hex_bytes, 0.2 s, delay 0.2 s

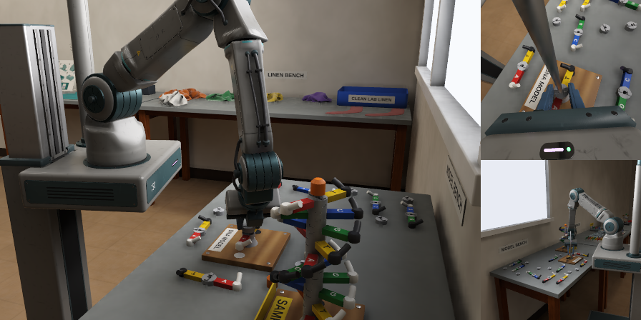R 16 409 891, -8 76 64, 99 0 12, 29. Base. Camera 1253, 0 28 96, 100 1 0

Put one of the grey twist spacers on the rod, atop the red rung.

8008008008008008009C0800800800
